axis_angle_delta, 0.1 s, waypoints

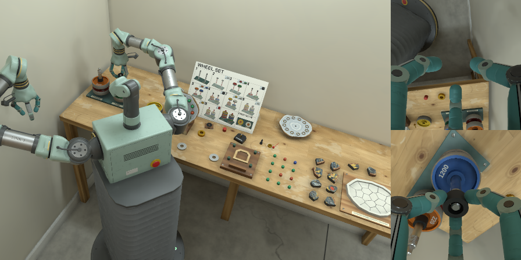R 626 -174 183, 0 0 -100, -75 66 0, 26, tips 0 -21 146, 18 10 146, -19 10 146. L 356 334 311, 0 0 -100, 50 87 0, 42, tips 0 29 146, 25 -15 147, -25 -15 147. Base. Camera -946 373 1409, 59 -41 -70, -49 -87 10

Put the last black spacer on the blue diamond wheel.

right position: 0.0 0.0 -3.0; rotation: 0.22 0.00 -0.97 0.4; gripper: 1.2; thumb: 0.0 0.9 -0.3; index: -1.2 -0.7 -0.6; middle: 1.2 -0.7 -0.6
left position: -0.1 -0.1 0.1; rotation: 0.99 0.03 -0.10 0.1; gripper: 4.1; index: 0.0 0.0 0.0; middle: 0.0 0.0 0.0
base: 0.0 0.0 0.0
